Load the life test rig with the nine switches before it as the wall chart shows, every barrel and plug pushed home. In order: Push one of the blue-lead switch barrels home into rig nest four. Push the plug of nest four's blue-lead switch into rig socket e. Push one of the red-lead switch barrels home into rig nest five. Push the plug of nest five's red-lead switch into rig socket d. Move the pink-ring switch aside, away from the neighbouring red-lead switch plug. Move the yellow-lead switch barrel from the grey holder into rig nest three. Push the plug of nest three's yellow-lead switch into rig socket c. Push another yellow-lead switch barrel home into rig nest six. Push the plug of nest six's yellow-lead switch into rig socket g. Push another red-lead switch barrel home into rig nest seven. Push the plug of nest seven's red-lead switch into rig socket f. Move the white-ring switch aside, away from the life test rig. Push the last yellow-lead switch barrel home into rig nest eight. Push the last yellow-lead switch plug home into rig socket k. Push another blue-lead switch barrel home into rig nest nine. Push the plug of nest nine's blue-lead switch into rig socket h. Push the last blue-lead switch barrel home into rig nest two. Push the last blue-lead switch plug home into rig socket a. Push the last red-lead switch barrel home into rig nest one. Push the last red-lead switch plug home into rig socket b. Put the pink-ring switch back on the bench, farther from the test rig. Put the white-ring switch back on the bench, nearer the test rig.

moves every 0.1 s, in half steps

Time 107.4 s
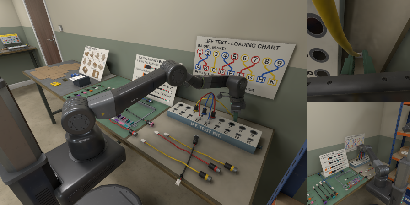C530 R618644437516598492544500590016e521563422

R478422484500522500500
R463402474502536502500
R448394465502550504500
R435394459505560506500
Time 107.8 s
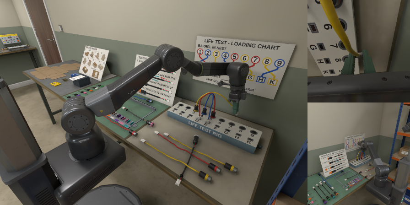C530 R609623431512599490569499573016e516545419

R423404458505566506500
R409416459509570507500
R394430465513570509500
R383452474519564508500
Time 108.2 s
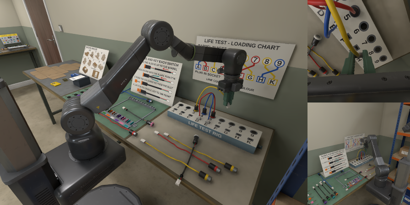C530 R590607423503600494595499530016e503522411

R374476487523558508500
R372504506529552505500
R376524525534550502500
R390540546538554498500
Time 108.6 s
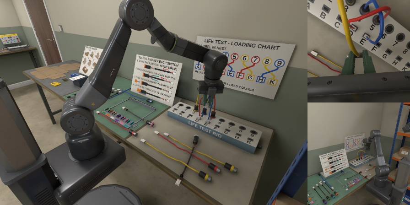C530 R564609425503599516600499491016e486503404

R410548562540562494500
R440554577539568488500
R466558580535568484500
R489564568525554487500
